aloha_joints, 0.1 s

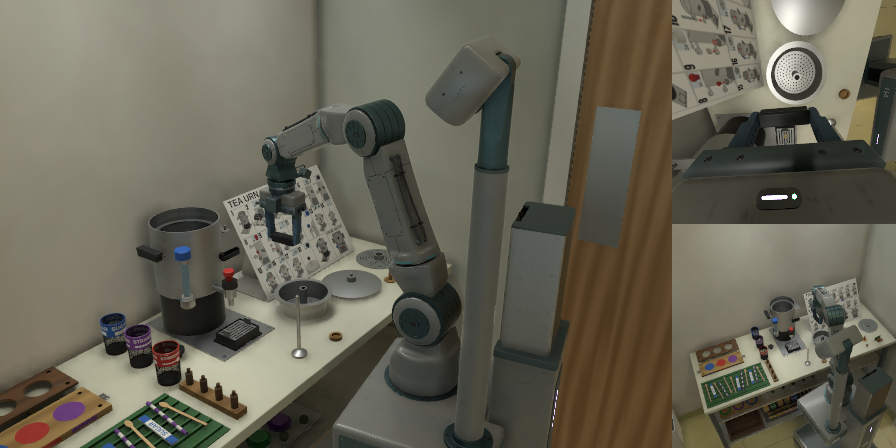R joints 7 15 -18 101 5 65 72, 493 -171 211, 0 0 -100, -99 14 0, 69. Torso joints 420. Base. Camera -273 1097 842, 41 -83 -38, -90 -44 -1
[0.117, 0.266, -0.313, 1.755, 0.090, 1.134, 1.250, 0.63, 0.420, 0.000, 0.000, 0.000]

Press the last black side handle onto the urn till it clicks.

[0.095, 0.351, -0.298, 1.547, 0.109, 1.258, 1.311, 0.54, 0.420, 0.000, 0.000, 0.000]
